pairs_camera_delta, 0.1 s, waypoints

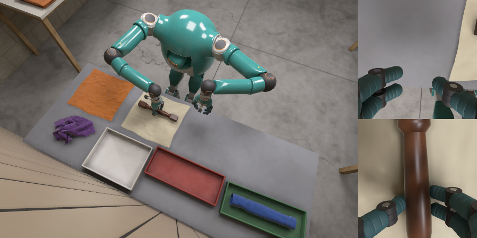R -136 -54 1215, -3 42 91, 41 -83 39, 24, tips 0 -20 145, 12 20 146, -12 21 146. L 133 -57 1103, -3 41 91, -91 -38 15, 34, tips 0 26 145, 12 -25 146, -12 -25 146. Base. Camera 1116, 2 -42 -91

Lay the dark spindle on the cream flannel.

R: position x=+0 y=+2 z=+4 rotation rx=-0.4 ry=+0.2 rz=-0.8 grip=-15 thumb thumb_x=+0 thumb_y=+13 thumb_z=-5 index index_x=+0 index_y=-12 index_z=-4 middle middle_x=+0 middle_y=-12 middle_z=-4 | L: position x=-1 y=+0 z=+1 grip=-1 thumb thumb_x=+0 thumb_y=+1 thumb_z=+0 index index_x=+0 index_y=+0 index_z=+0 middle middle_x=+0 middle_y=+0 middle_z=+0 | base forward=+0 left=+1 turn_left=+0.0
